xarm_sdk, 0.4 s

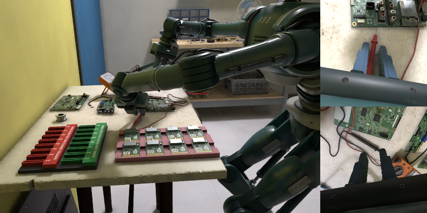R 482 -212 848, 32 8 -94, 72 62 29, 22. L 535 6 746, -13 -69 -71, -98 17 1, 18. Base. Camera 378 985 1116, 7 -94 -33, -100 -7 -2
right.set_servo_cartesian([482.1, -211.7, 848.0, 162.7, 8.3, 128.1])
right.set_gripper_position(173)
left.set_servo_cartesian([535.0, 6.0, 745.5, 179.5, -44.6, -99.7])
left.set_gripper_position(143)
base.move(0.0, 0.0, 0.0)

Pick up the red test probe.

right.set_servo_cartesian([513.4, -229.4, 845.0, 158.1, 8.1, 117.4])
left.set_servo_cartesian([535.0, 6.3, 732.6, 179.5, -44.6, -99.5])
base.move(0.1, -0.1, 0.0)
